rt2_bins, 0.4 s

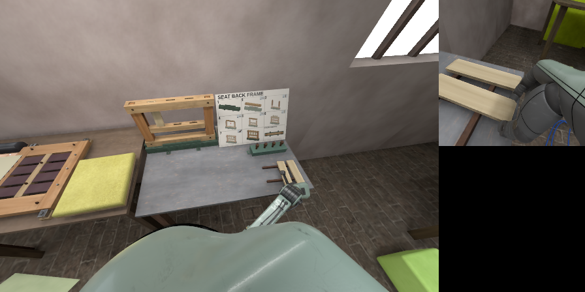R 100 -600 29, 34 -25 -90, -59 -81 0, 25, tips 20 25 148, 20 85 150, 8 53 87, -13 48 78. Base. Head -40 50. Camera 89 -50 833, 49 -41 -77, -64 -77 0

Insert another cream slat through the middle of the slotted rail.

0 129 128 140 129 129 131 234 129 135 125 129 122 126 128 128 124 128 128 126 128 128 128 128 128
